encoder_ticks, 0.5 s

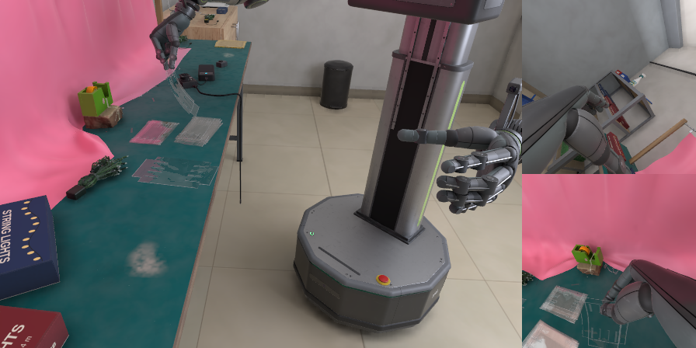R joints -4 61 114 47 -65 87, 534 -529 900, 25 50 -83, 62 -74 -26, 0, tips 18 46 149, 20 62 150, 8 53 77, -12 51 68, -26 49 62. L joints -3 22 112 4 -13 104, 637 341 990, 76 -64 2, -64 -76 -11, 114, tips 18 13 147, 25 -124 148, 5 -124 149, -15 -125 145, -33 -123 122. Torso joints 764. Camera 1132 518 1232, -59 -61 -52, -73 68 3
1997,2747,3342,2581,1308,3033,0,18,46,149,20,62,150,8,53,77,-12,51,68,-26,49,62,2014,2297,3322,2091,1898,3235,114,18,13,147,25,-124,148,5,-124,149,-15,-125,145,-33,-123,122,764

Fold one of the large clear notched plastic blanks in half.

1892,2630,3461,2186,1404,3085,0,19,55,146,22,52,147,8,53,77,-13,51,68,-25,49,62,2015,2297,3321,2091,1897,3234,114,18,13,147,25,-124,148,5,-124,149,-15,-125,145,-33,-123,122,764
